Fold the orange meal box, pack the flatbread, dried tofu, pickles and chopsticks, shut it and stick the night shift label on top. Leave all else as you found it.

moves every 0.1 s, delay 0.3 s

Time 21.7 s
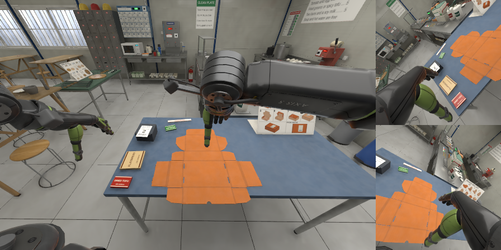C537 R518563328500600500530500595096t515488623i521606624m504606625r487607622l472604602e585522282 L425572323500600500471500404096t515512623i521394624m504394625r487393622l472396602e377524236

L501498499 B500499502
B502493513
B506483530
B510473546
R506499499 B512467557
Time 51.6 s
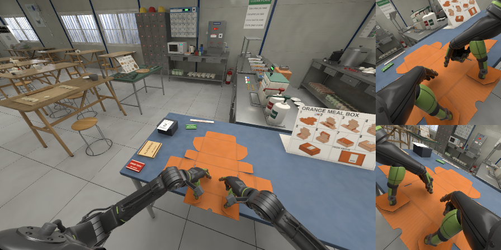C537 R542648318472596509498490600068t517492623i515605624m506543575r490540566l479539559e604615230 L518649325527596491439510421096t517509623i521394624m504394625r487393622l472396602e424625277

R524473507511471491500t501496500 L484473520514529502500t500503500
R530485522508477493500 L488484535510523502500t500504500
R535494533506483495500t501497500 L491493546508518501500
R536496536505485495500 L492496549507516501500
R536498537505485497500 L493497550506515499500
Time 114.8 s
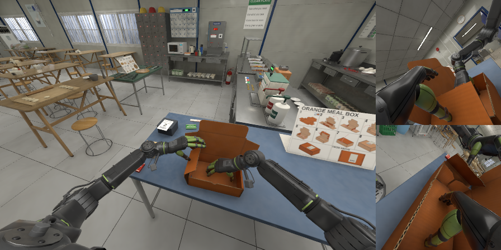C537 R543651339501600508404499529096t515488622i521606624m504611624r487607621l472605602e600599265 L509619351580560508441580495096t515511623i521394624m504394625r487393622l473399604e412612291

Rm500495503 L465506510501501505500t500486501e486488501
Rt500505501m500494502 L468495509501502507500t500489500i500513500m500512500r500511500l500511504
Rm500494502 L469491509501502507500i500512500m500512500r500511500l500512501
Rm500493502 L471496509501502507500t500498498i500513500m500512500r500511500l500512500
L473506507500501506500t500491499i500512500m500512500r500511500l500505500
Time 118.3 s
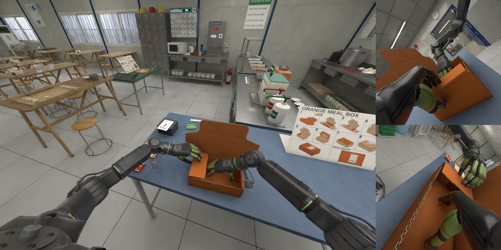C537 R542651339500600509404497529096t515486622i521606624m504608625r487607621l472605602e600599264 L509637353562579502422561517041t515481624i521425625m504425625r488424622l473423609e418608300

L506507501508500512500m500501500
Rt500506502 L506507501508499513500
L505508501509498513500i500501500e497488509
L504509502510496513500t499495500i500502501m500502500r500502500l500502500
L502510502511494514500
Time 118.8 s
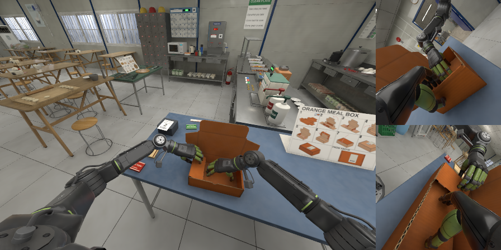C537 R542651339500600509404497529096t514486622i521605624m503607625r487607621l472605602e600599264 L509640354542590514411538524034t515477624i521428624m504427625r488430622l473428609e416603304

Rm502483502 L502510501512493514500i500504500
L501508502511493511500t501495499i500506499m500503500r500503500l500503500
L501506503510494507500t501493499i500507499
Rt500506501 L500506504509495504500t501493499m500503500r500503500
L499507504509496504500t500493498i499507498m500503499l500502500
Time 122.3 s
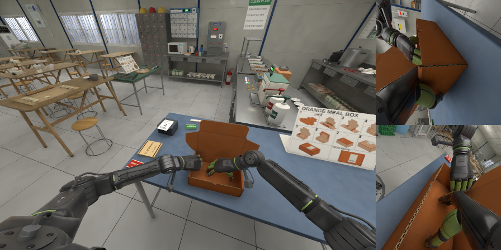C537 R542651339500600509404497529096t514487622i521605625m504606625r487607621l472605602e600599265 L508650357510572568401501513005t513464622i520445623m504443622r488442620l472440609e413606300

Rt504505501
Lt506480492i500505498m500501500
Rm502488503 L501515502t505483494i500503499r500501500
L501516502t505484495m500500501
L501518501t505486495i500502499
L501519502i500501499
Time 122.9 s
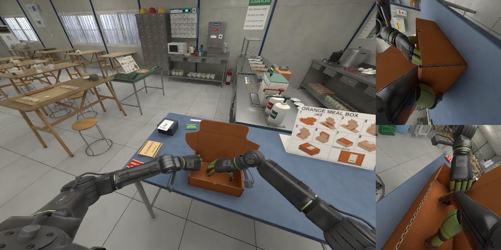C537 R542651340500600509404498529096t515487622i521605625m504606625r487607621l472605602e600599265 L508650357509573567401500513005t512463622i520445623m504442623r488441621l472440609e414606300

Rm502487502 Lt505486496
Lt505489497
Lt502496499
Rt504504501 L500516502t501500500i500499501m500499500r500499500l500499500
Lt500502500i500497501m500497500r500496500l500497500
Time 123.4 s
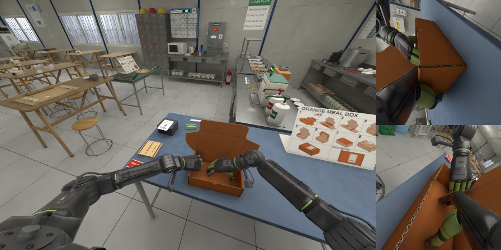C537 R543651340500600510404497529096t515488622i521605625m504606625r487607621l472605602e600599265 L509651357509574566401500513006t511465623i520445622m504442624r488442621l472440609e414606301

Rt505504501 Lt501503499i500494500m500494500r500494500l500494500
Lt503509500i500489501m500489501r500490501l499488500
Lt505511501i500488502m500490501r500490501l500490500
Lt505511501i500491502m500493501l501492500
Lt504507501i501493502
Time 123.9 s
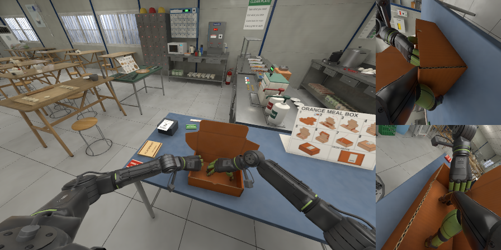C537 R542651340500600510404497528096t515487622i521605625m504606625r487607621l472605602e600599265 L509651357510575565401501514016t510470623i520441623m504438624r488437621l472436609e414605301

Rm502488502 Lt503504501i501493502
Li501493502r500499500
Lt501499500i501492501
Lt500498500i501491501
Lt500497500
Lt499496500i501499501r500507500l500507500
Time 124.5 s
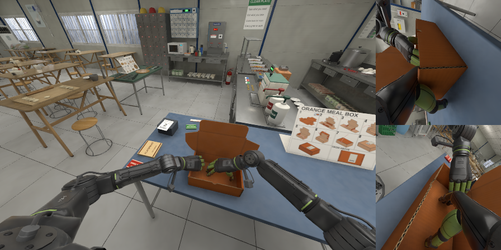C537 R542651340500600510404497528096t515487622i521605625m504606625r487607621l472605602e600599265 L509651357510575566401501514037t517483625i520433625m504429625r488428622l473426609e414605301

Lt499491499i500504500m500501500
Lt499488498i500506500m500502500r500505500
L497508503t499493499i500503500m500501500r500499500l500499500
L498499503501499502500t499504500i501496500m500495500r500492500l500492500
L500489502500499501500t499513501i501489500m500490500r500489500l500487500
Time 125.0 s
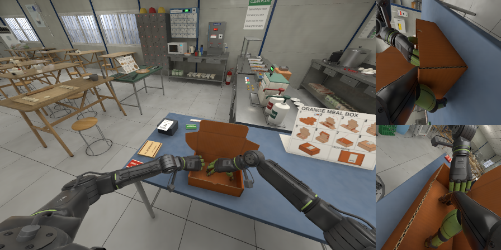C537 R542651340500600510404497528096t515487622i521605625m504606625r487607621l472605602e600599265 L509651357510574566401502514034t516478624i520430625m504429625r488433622l473431609e414606301

Rm501488502 L501479502500500500500t500514501i501488500r500489500
R504507495 L500470496493500501500t500511500r500493500l500493500
R504496495 L497464491483500503500t500504500i500497500r500496500
R503478496 L496460489475500504500
R501461497t498498501m500494501 L495459487471500504500
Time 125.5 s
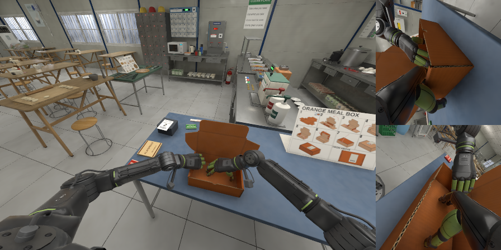C537 R542651339500600509404497528096t516487622i521605625m505606625r487607621l472605602e600599264 L509647356509576565401500513045t515482624i521423625m504422625r488424622l472421609e413603301

R502459497t496497501m499508499 L487465485475493501500
R504466497m499511498 L478474483483483500500
R505469497m499510498 L472479483487477500500
R506471497499501500500t499500500 L471481484488476499500t500503500i500497500m500496500r500497500l500497500
R520475488499512501500e521487485 L477485487490479499500t500515500i500485500m500484500r500485500l501490498
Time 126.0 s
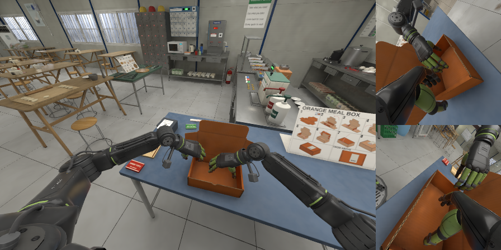C537 R543638337502600507404500529096t517488623i521605625m505596627r487607621l472605602e602594264 L505628349503596529400501508051t515486624i521420625m504421625r488420622l472418610e412590309

R536480475498527501500 L486491489493482498500t500523500i500475499m500477501r500474500l500482494
R546482467497535502500 L491493490495483498500t500521499m500480500
R548483465497537503500 L491494490495483498500t500512498m500488500l500491496
R547483466497537502500 L490494490495483498500
R544483468497535502500 L490494491495484498500l500498499
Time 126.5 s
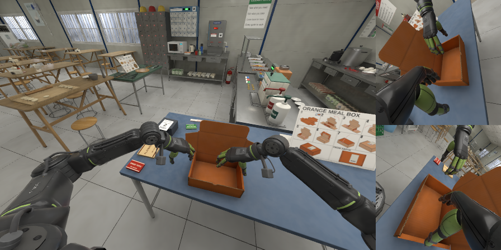C537 R553624331503600505412500547096t515488623i521605625m504606625r487607621l472605602e614587256 L492620341498600509405501468080t515500625i521405626m504406626r488405622l473407607e401586304

R529488478498524501500 L492496495496489499500
hold
Ll500499500
R499500501
R500499499500500500500 Ll500499499
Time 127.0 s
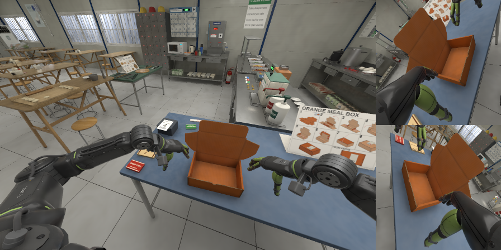C537 R575616315500600501456499590096t515488623i521605625m504606625r487607621l472605602e627579231 L487617337500600500418500442096t515512623i521394624m504394626r488393622l472398603e396584302

R500499498 Ll500499499
L499499497
L499499496
L499499497
hold
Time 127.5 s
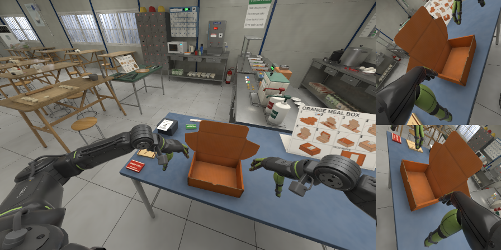C537 R575616314500600500457500590096t515488623i521605625m504606625r487607621l472605602e627579230 L487617337500600500418500442096t515512623i521394624m504394626r488393622l472397602e396584301

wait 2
Lt500502500i500497499m500499500
Lt501509497i500490495m500494497r500497498l500499500
Lt500516491i500484491m500490493r500489494l499494496
Lt501519487i500480485m500481487r500486491l498487490
Lt500516487i500483487m500481486r500480486l499486488
Lt501509491i500490490m500487490r500486489l498485485
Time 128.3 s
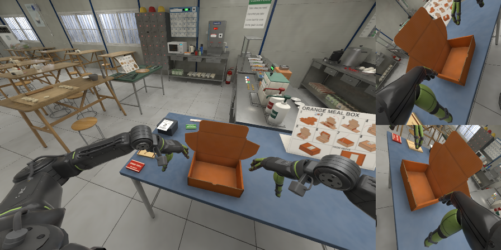C537 R575616315500600500457500590096t515488623i521605625m504606625r487607621l472605602e627579230 L487617336500600500418500442096t515515622i521391623m504392625r488393621l472395602e396584301

Lt499504496i500496495m500494495r500491492
Lt498501499m500498498l499495493
Lt499500499
Rt500498500i500504499m500501500
Rt500492496i500511495m500506497r500503499
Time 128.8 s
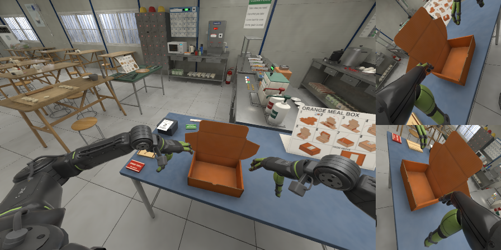C537 R575616315500600500457500590096t515488623i521605625m504606625r487607621l472605602e627579230 L487617336500600500418500442096t516536607i521371608m504371609r487370606l470378588e396584301

Rt499484492i500518489m500511493r500510495l499506496
Rt500481487i500518487m500518487r500516490l498513490
Rt501484487i500514488m500518486r500517488l499515487
Rt503490491i500509492l499514486
Rt500496496m500506495r500507494
